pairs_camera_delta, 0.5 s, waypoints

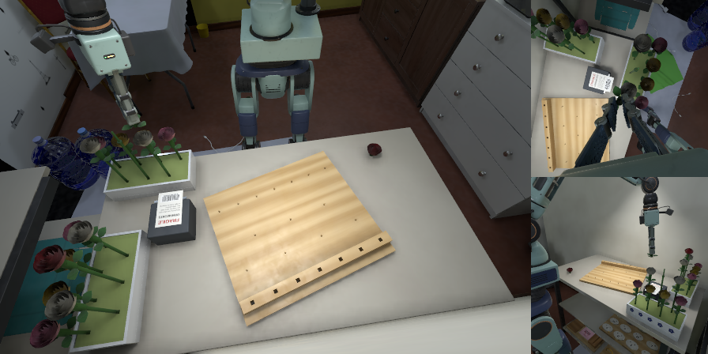R -313 -147 570, -8 62 78, -62 -65 44, 13. Base. Camera 1524, -5 -53 -85

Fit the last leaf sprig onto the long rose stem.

position x=-86 y=-2 z=+11 rotation rx=+0.2 ry=+1.9 rz=+3.8 grip=-1 | base forward=+0 left=+0 turn_left=+0.0
